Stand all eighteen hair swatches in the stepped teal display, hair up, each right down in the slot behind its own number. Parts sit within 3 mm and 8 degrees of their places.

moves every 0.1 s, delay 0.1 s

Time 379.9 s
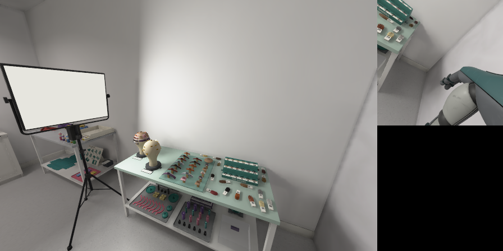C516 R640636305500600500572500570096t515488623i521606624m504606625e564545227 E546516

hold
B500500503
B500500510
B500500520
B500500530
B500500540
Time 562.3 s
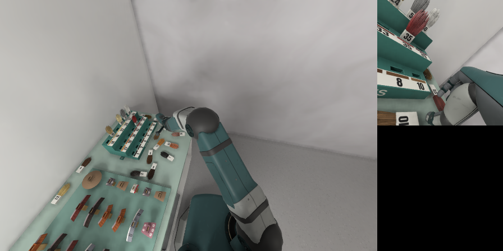C550 R453673399480593531451463579022t515521624i515573625m506543574e514571311 E513550

R520501487
R522500488500502500500
R524500490500502500500
R525500493500503500500
R526500497500504500500
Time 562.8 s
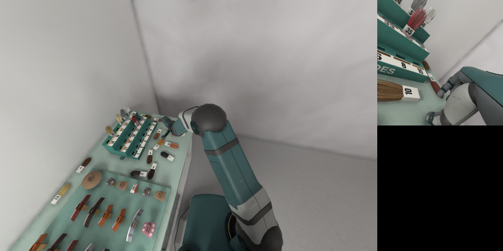C550 R465673393481593533454462580022t515521624i515573625m506543574e518565309 E513550

R526500501500504500500
R525500505500504499500
R525500508500504499500
R524500511500505500500
R523500514500505500500
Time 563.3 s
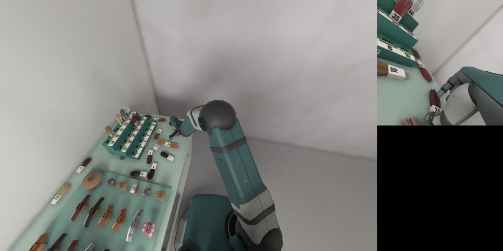C550 R479673396484593534461462584022t515521624i515573625m506543574e523563310 E513550

R520500516500504500500
R518499519500504500500
R516499521500504500500
R513499522500503500500
R508494516500502500500
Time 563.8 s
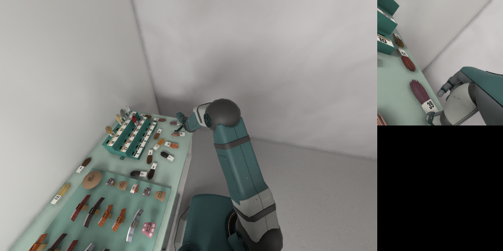C550 R487673406487593535467463587022t515521624i515573625m506543574e527566314 E513550

R504488509
R502484503
R501485499
R500491498
hold
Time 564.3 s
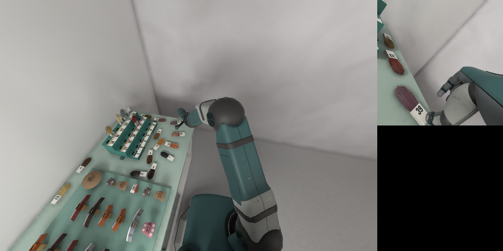C550 R489667408487593535468462587022t515521624i515573625m506543574e529562312 E513550

R500500500
hold
R500500500499500500500t500499500i500500501
R497501500493502502500t500502500i500498500m500500499
R495503500486505503500i500497500m501500500
R495503500481508504500i500497499m500500499
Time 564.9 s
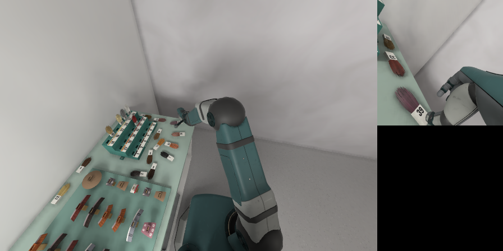C550 R487667408486596526472471591021t515522624i515572625m506543574e528563312 E513550

R495503500479509504500t500499500i500499500m500500501
R494503500480509503500t500502500i500498500m500500499
R494503500484508502500m500500498
R497502499491505501500t500499500i499500500m500500501
R499500499497502501500t500499500i500501500
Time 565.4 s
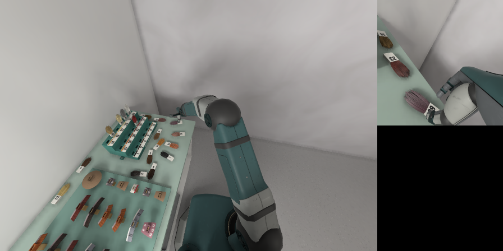C550 R485669407482598498486500599018t515524624i515570625m506543573e527566314 E513550

R500499500
hold
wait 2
R501504500
R501508500
R500511500
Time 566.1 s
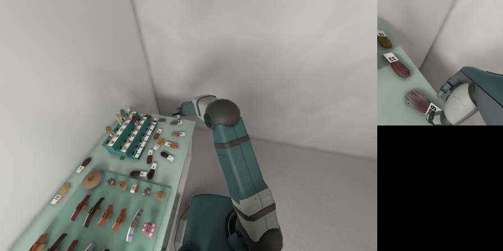C550 R485670407482598498487500599020t515523624i515571625m506543574e527566314 E513550

R500512500
R500511500
R501509500t500504500i500495500
R501505500
Rt500504500i500495500
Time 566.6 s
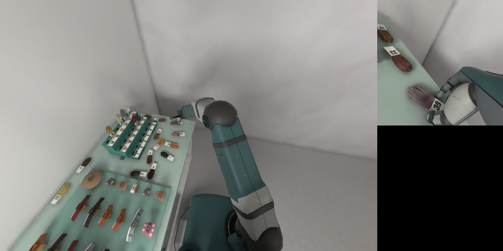C550 R485676407482598498487500599016t515524624i515569625m506543574e526569316 E513550

R500500500t500504500i500495500
Ri500495500
Rt500504500i500495500
Rt500501500i500499500m500501499
hold
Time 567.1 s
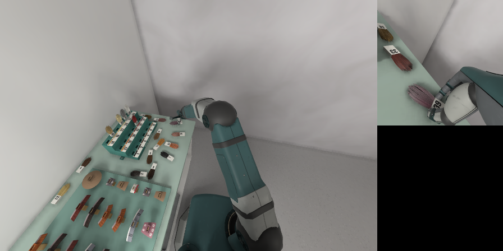C550 R485676407482598498487500599011t515528625i515564626m506544574e526569316 E513550

R500501500500499499500t500500499m500500499
R499500500501495496500i500499499m500500499
R499499500501490493500
R498499500502486490500t500501500
R498500499504483488500
R497500499505481488500
